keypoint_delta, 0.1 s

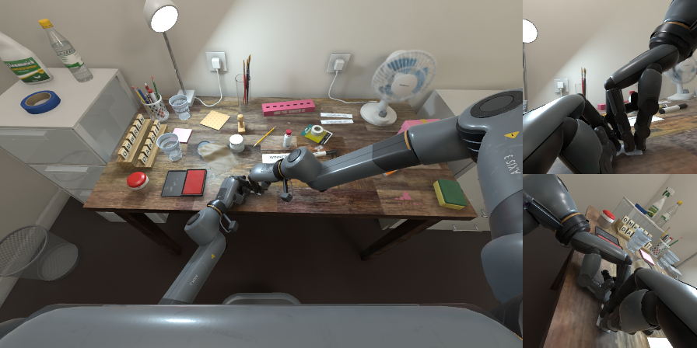R -7 614 367, -7 100 3, -91 -7 42, 0, tips 17 40 125, 24 53 126, 6 52 126, -13 42 60. L -39 623 383, 63 64 45, 4 55 -83, 0, tips 24 -44 81, 23 -41 121, 6 -44 75, -13 -40 67. Base. Head 0 55. Camera 632, 0 82 58, 100 0 0

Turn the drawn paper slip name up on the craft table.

R501499500500500500500500500t500511496i499494498m500494497r500500500 L500504500499502499499503499t500500499i499508495m500500500r500500500 B500500500
